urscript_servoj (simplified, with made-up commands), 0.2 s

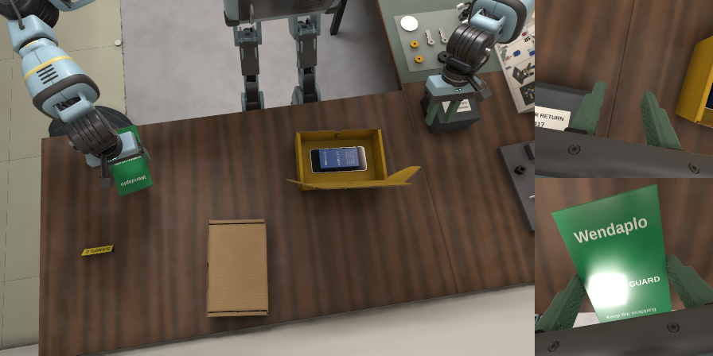R joints 77 81 -64 107 82 -82 15, 414 -471 119, 0 0 -100, 18 -98 0, 86. L joints 80 79 -71 134 55 -69 58, 424 339 143, 43 -2 -90, -2 -100 1, 40. Torso joints 437. Base. Camera 747 -172 1008, -26 5 -96, 16 99 1
right: servoj([1.3362, 1.4073, -1.1147, 1.8668, 1.4252, -1.4292, 0.2670])
right: rq_move(55)
left: servoj([1.3942, 1.3874, -1.2429, 2.3377, 0.9628, -1.2020, 1.0133])
left: rq_move(163)
set_torso([0.437])
set_base([0.000, 0.000, 0.0000])

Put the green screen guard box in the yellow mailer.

right: servoj([1.4036, 1.3247, -1.1755, 1.9771, 1.3897, -1.4650, 0.3128])
right: rq_move(60)
left: servoj([1.3958, 1.3887, -1.2416, 2.3391, 0.9642, -1.2023, 1.0129])
